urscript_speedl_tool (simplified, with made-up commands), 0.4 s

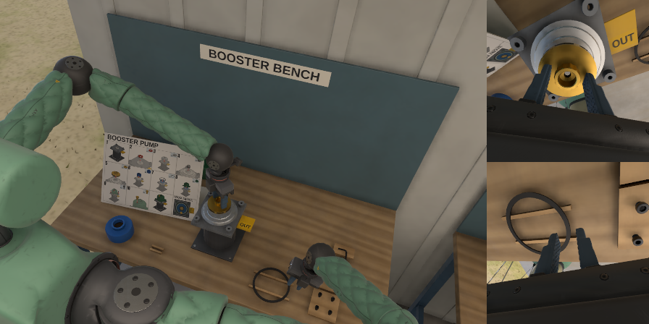R 223 1191 628, -24 97 9, 91 26 -33, 24. L -43 1023 853, 0 100 0, 53 0 -84, 47. Base. Camera 1997, 3 70 71, 100 -4 0

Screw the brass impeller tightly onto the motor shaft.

right: speedl(in_tool([0.000, 0.000, 0.000, 0.00, 0.00, 0.00]), a=5)
right: rq_move(198)
left: speedl(in_tool([0.000, 0.000, 0.001, 0.00, -0.01, -2.01]), a=5)
left: rq_move(147)
set_base([0.000, 0.000, 0.000])
